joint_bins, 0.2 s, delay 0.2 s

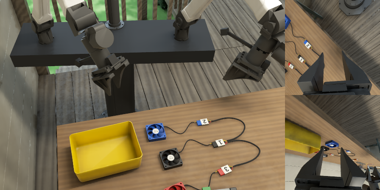R joints 38 24 92 26 84 -11, 439 10 106, 41 46 -79, -77 64 -3, 43. L joints -31 31 80 75 71 26, 391 412 113, 8 -34 -94, -84 49 -25, 47. Camera 1116 80 808, -68 3 -74, 4 100 0

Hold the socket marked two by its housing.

136 141 114 112 121 116 146 135 145 113 129 120 160 160
